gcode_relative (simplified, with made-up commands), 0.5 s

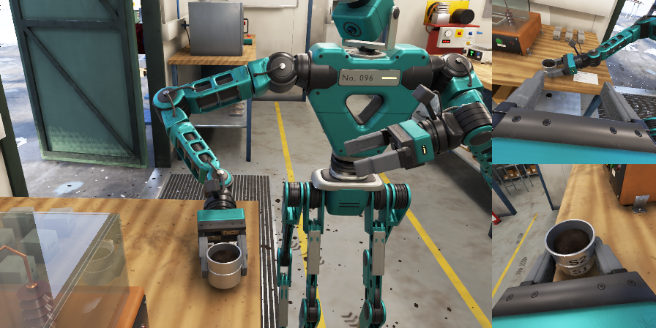R 531 -348 34, 92 12 -36, 13 -99 0, 61. L 442 -104 225, -4 -94 -33, -100 4 -2, 94. Camera 1135 -299 509, -92 -1 -40, -2 100 1

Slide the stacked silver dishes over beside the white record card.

T1 G91 G1 X-57.0 Y16.2 Z-0.2 A0.4 B0.1 C6.9 S53.6
T2 G91 G1 X0.7 Y-101.8 Z-58.7 A11.2 B0.9 C11.5 S94.0
